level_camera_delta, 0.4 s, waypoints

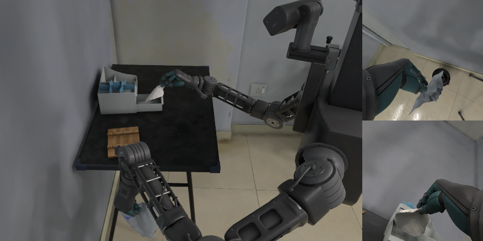R -71 830 1349, -91 40 -9, -40 -92 2, 0, tips 10 39 126, 23 47 125, 6 54 127, -10 43 56. L -142 883 686, 25 90 35, 53 -43 74, 0, tips 16 -44 125, 22 -54 127, 4 -44 123, -12 -47 122. Base. Camera 1737, 1 61 79, 100 -2 0

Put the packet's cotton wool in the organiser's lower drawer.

R469549498498502482501t506520493i499496498m500490494r500500500 L500500500t506456471i496530484m501509494r500500500 B500500500
